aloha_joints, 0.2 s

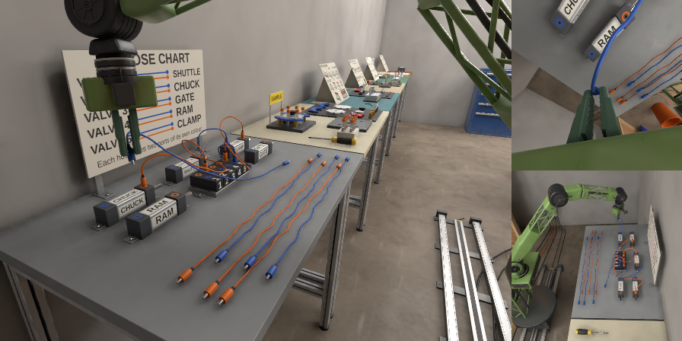R joints -20 40 70 6 75 50, 907 329 182, -12 7 -99, -53 -85 0, 11. Torso joints 541. Base. Camera 472 703 371, 41 -83 -37, -90 -44 1
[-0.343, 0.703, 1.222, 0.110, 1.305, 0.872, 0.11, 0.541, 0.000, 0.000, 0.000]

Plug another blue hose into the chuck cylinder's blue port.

[-0.357, 0.717, 1.192, 0.015, 1.245, 0.792, 0.00, 0.541, 0.000, 0.000, 0.000]
